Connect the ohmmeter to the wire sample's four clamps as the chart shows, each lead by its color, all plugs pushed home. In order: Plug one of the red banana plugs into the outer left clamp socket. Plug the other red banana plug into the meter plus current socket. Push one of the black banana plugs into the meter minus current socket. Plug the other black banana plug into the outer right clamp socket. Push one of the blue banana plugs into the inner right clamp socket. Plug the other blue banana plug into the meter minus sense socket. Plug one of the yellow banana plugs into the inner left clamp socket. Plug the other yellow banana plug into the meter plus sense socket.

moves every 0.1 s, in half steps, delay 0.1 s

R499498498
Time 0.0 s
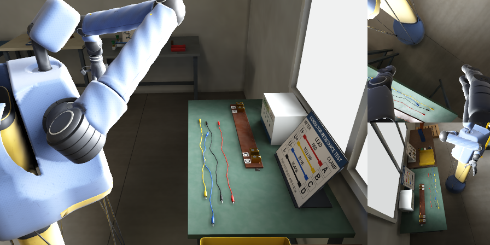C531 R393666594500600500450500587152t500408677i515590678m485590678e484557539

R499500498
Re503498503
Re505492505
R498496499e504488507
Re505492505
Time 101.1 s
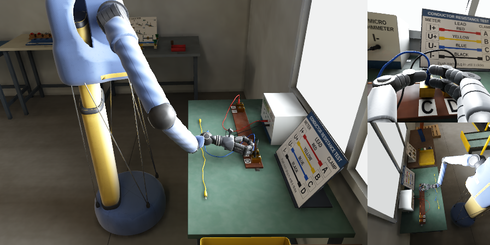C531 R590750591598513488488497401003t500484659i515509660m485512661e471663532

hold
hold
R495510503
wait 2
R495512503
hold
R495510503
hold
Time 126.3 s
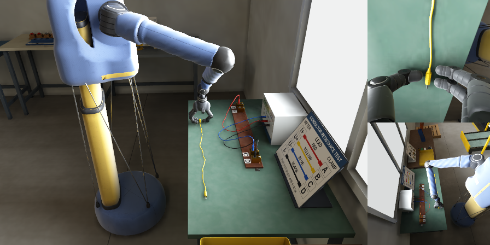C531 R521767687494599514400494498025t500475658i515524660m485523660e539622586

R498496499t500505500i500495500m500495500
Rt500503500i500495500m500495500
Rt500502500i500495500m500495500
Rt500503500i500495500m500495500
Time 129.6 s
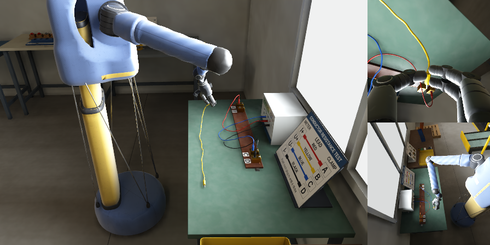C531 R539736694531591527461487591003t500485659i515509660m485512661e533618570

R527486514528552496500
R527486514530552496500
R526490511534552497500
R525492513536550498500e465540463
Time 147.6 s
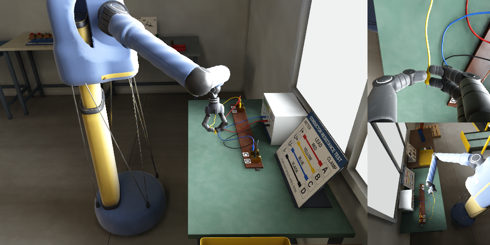C531 R542745627505598483599498516003t500484659i515509660m485512661e510628542

R573480566491442508500e571472580
R571486566491444508500e570462584
R572490568491442508500e575442594
R574492569491442508500e578420605
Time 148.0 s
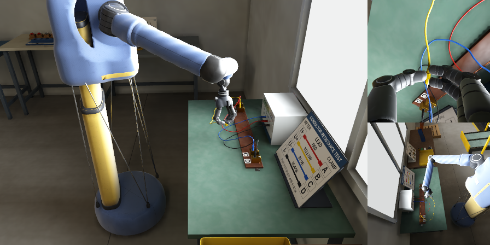C531 R558742641506598479583506555003t500484659i515509660m485512661e526622560

R574494569491442508500e574410613
R574496569491442508500e567410623
R573496566489442509500e552434617
R573494564489442509500e536470606
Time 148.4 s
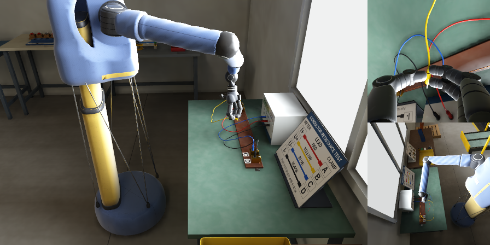C531 R574742655510597476552516584003t500484659i515509660m485512661e542604585

R575496565490442512500e527490597
R578498562491446510500e522494598
R580500554491454508500
R579502543492462506500e510520576
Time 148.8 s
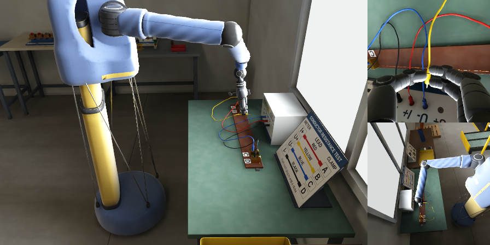C531 R591742668512596473513525596003t500485659i515509660m485512661e548598607

R568506524495478503500e502528544
R550506506e501522527
R533504501
R516502501
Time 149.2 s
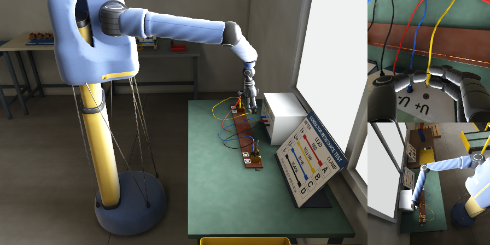C531 R605744673513595472499529596003t500485659i515509660m485512661e550601618

R506500502
hold
R499496502
hold
hold
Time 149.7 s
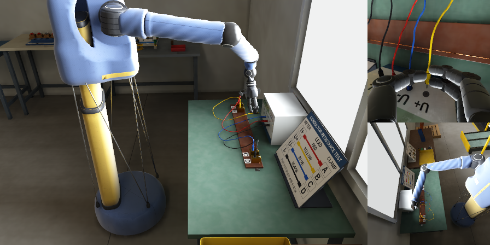C531 R607744673513595472499528596003t500485659i515509660m485512661e550602620

hold
hold
hold
R496496501
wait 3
R500496500
R504494501
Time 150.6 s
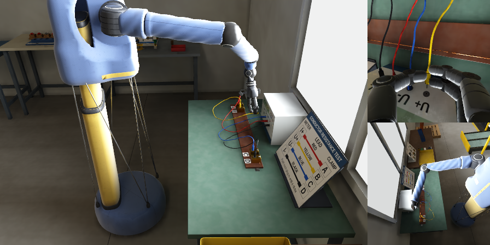C531 R607744672513595472499528596003t500485659i515509660m485512661e550602619

R508492502
R510490503
R508492502
R508494502
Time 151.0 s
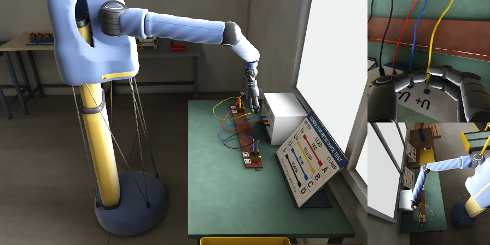C531 R609743672513595472499528596003t500485659i515509660m485512661e550602620

R506498502
R506500502
R504502501
R504502501
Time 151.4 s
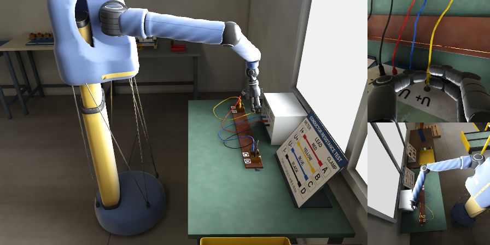C531 R611743672513595472499528596003t500485659i515509660m485512661e550602621

R504502501
R504498501
R504494501
R506494500
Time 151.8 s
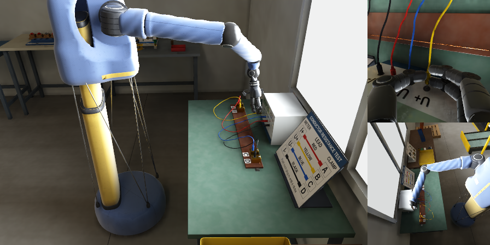C531 R612744672513595472499528596003t500485659i515509660m485512661e550603622

R504496501
R502496501t500514492i500490495m500487493
hold
hold
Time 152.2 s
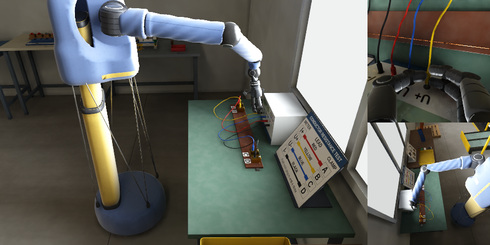C531 R613744672513595472499528596003t500485659i515509660m485512661e550603622

hold
R504496501
R508496500
R512496501
R512496501
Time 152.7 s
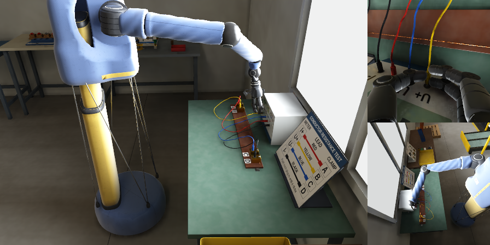C531 R614744672513595472499528596003t500485660i515509661m485512662e550603623

R513496499
R515496500
hold
R510496501
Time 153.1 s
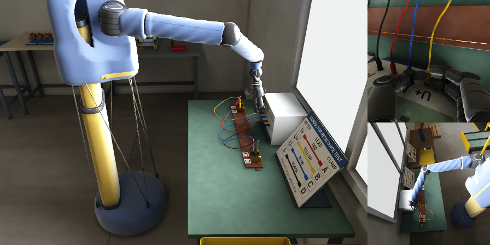C531 R616744672513595472499528596003t500485660i515509661m485512662e550603624

hold
hold
R502496501
R498496499
R496496501
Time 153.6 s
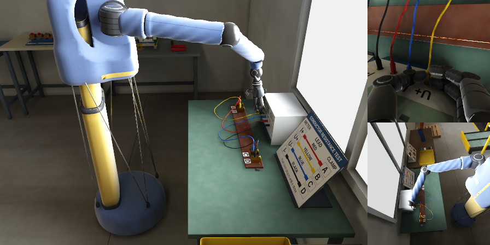C531 R616744672513595472499528596003t500485660i515509661m485512662e550604624

hold
R496496501
hold
hold
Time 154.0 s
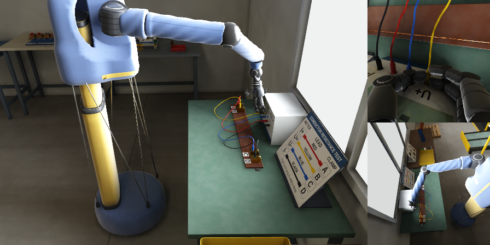C531 R616744672513595472499528596003t500485660i515509661m485512662e550603623

Rt500512492i500492494m500488493
R498496501t500504495i500500497m500497496
Rt500495499i500509499m500506498
Rt500492501i500510500m500510499
Rt500490502i500512501m500511500
R498494501t500495500i500507501m500506500
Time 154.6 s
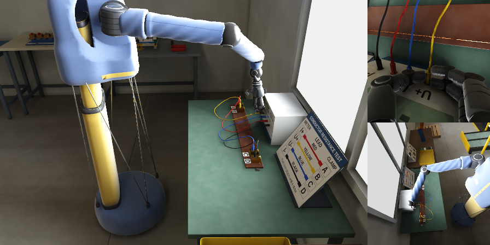C531 R616744672513595472499528596012t500481659i515515659m485516660e550603623

Rm500502500
R498496501
hold
hold
R494482507
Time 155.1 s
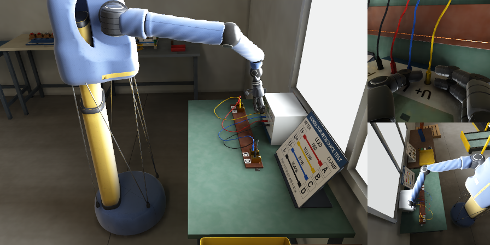C531 R616743672513595472499528596023t500476659i515522660m485522660e550603623

R487466511e502482501
R473446515e504468495
R458436515e503462488
R446422514
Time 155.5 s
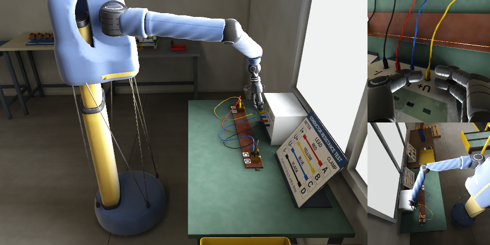C531 R613736675514595472499528596023t500476659i515522660m485522660e550599622

R437418509
R436414505e500434477
R434414504
R434414504e496410493
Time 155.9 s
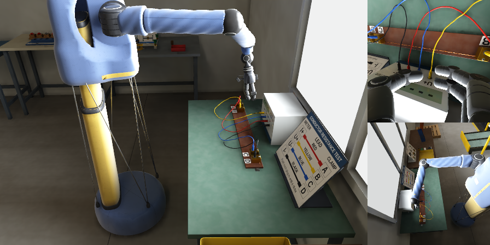C531 R600719676515595473499528596023t500476659i515522660m485522660e550586615

R437418501e494402500
R445424503e492422498
R454442501e494458492
R469462499e496474499
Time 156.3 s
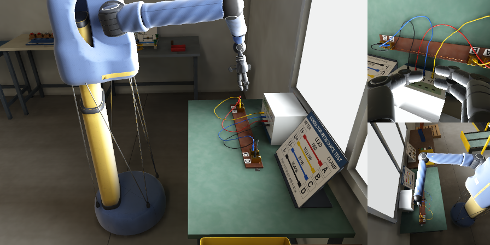C531 R588703676515595473499528596023t500476659i515522660m485522660e549567612

R483476501e496472505
R489488503e498478514
R495490505e499482512
Re500492508
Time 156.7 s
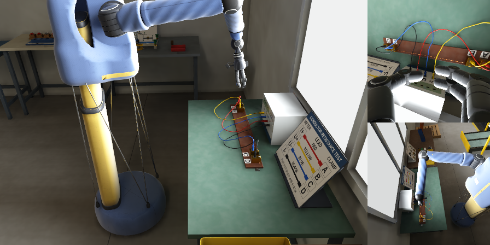C531 R585699676514595472499528596023t500476659i515522660m485522660e548561613

hold
hold
hold
hold
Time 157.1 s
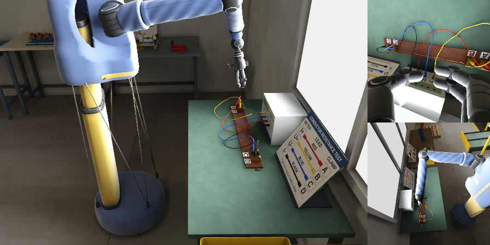C531 R585699676513595472499528596023t500476659i515522660m485522660e548559614

hold
hold
hold
hold
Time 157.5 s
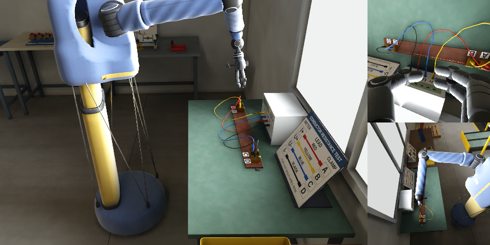C531 R585699676513595472499528596023t500476659i515522660m485522660e548559614

hold
hold
hold
hold
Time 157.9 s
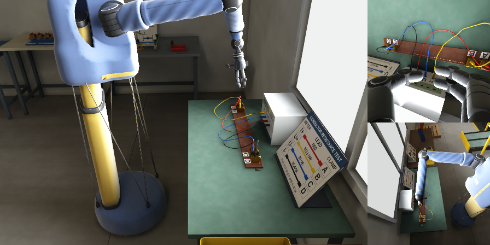C531 R585699676513595472499528596023t500476659i515522660m485522660e548559614

done
